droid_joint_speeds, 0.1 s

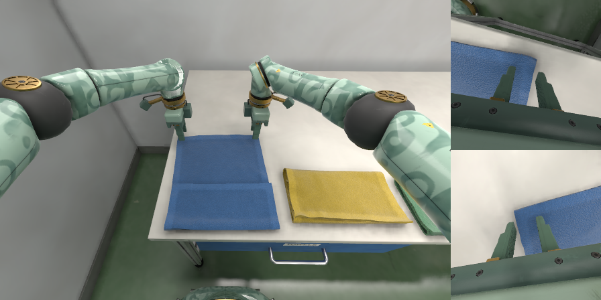R joints 88 6 -94 41 -121 97 95, 616 -103 840, -6 0 -100, -100 -2 6, 34. L joints 93 14 -108 51 126 -88 -28, 611 149 839, -6 -1 -100, 100 1 -6, 34. Torso joints 293. Base. Head 0 52. Camera 159 0 1321, 62 0 -79, 0 -100 0

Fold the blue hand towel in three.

[0.00, 0.02, 0.00, 0.05, -0.01, 0.00, 0.03, 0.69, 0.01, 0.02, 0.00, 0.04, -0.01, 0.01, 0.02, 0.69, 0.000, 0.000, 0.000, 0.00, 0.00, 0.00]
